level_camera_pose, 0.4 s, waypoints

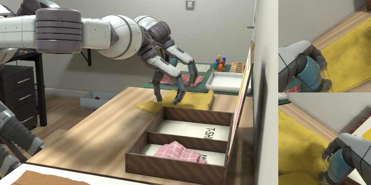R 112 377 1268, -1 100 0, 95 0 -30, 43, tips 21 26 153, 30 90 154, 6 90 154. L 197 376 1526, 0 100 0, -95 0 30, 44, tips 21 -26 153, 30 -90 154, 6 -90 154. Base. Camera 438, 0 27 96, 100 0 0
R528594567499600500595500470043t500500500i500500500m500500500 L549594632500600500405500530044t500500500i500500500m500500500 B500500500

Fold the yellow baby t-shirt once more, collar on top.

R528604567500600500595500470043i500499500m500499500 L549604631500600500405500531044m500501500
